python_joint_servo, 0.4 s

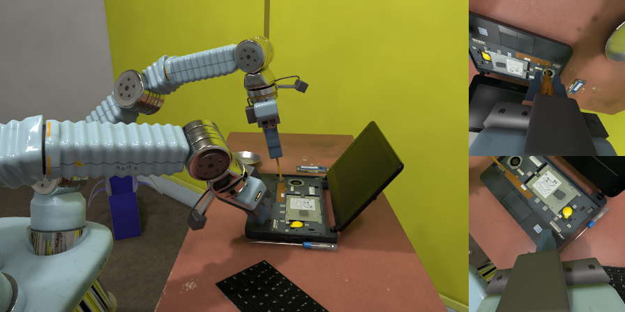R joints 9 32 33 82 -16 46 -33, 637 -53 40, 36 50 -79, 81 -58 1, 0. L joints -14 44 10 40 -29 90 -159, 660 136 104, 23 -3 -97, -6 100 -4, 25. Torso joints 246. Camera 666 -682 415, -11 92 -37, 99 12 -1
right.servo_j([0.150, 0.563, 0.574, 1.431, -0.282, 0.810, -0.585])
right.gripper.move(0.000)
left.servo_j([-0.241, 0.768, 0.173, 0.691, -0.498, 1.573, -2.784])
left.gripper.move(0.025)
torso.move(0.246)

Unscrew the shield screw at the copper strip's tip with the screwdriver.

right.servo_j([0.149, 0.567, 0.573, 1.429, -0.283, 0.812, -0.585])
left.servo_j([-0.288, 0.775, 0.035, 0.682, -0.394, 1.561, -1.840])
left.gripper.move(0.000)
